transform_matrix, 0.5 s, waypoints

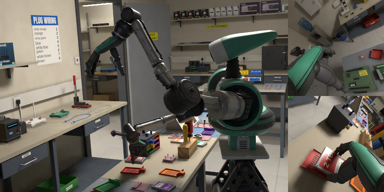R 507 -261 79, 3 -3 -100, -18 -98 3, 64, tips 15 8 125, 24 86 126, 6 86 125, -10 43 56, -22 41 51. L 482 331 624, 0 0 -100, -100 1 0, 96, tips 15 12 123, 21 -106 124, 4 -106 125, -13 -107 122, -28 -104 102. Base. Camera 164 1579 763, 15 -97 -18, -99 -14 -6
right matrix: 0.984 -0.176 0.026 0.507 -0.175 -0.984 -0.030 -0.261 0.031 0.025 -0.999 0.079; gripper: 0.064; thumb: 0.015 0.008 0.125; index: 0.024 0.086 0.126; middle: 0.006 0.086 0.125; ring: -0.010 0.043 0.056; little: -0.022 0.041 0.051
left matrix: -0.009 -1.000 -0.001 0.482 -1.000 0.009 -0.005 0.331 0.005 0.001 -1.000 0.624; gripper: 0.096; thumb: 0.015 0.012 0.123; index: 0.021 -0.106 0.124; middle: 0.004 -0.106 0.125; ring: -0.013 -0.107 0.122; little: -0.028 -0.104 0.102
base: 0.000 0.000 0.000

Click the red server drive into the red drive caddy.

right matrix: 0.981 -0.180 0.075 0.535 -0.173 -0.981 -0.089 -0.271 0.090 0.074 -0.993 0.032; gripper: 0.049; thumb: 0.018 0.047 0.117; index: 0.022 0.065 0.124; middle: 0.005 0.066 0.121; ring: -0.010 0.042 0.056; little: -0.021 0.041 0.051
